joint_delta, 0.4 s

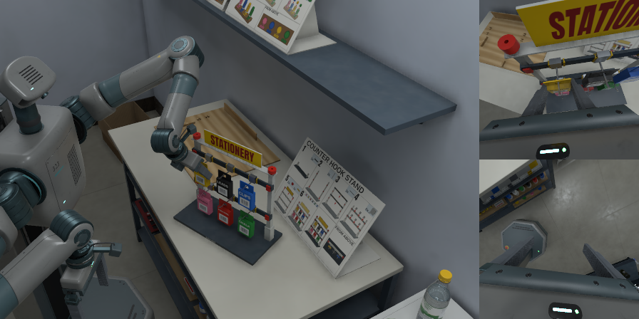R joints 102 83 -77 137 -71 105 -123, 354 -409 1014, 0 0 -100, 0 -100 0, 128. L joints 118 21 -115 127 -89 97 -21, 510 182 981, 29 50 -82, 86 -51 0, 55. Torso joints 635. Base. Camera 800 -1083 1999, -10 80 -60, 99 12 0

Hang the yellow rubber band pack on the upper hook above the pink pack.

R500500500500500500500500 L504505492500495494494498 B500500500
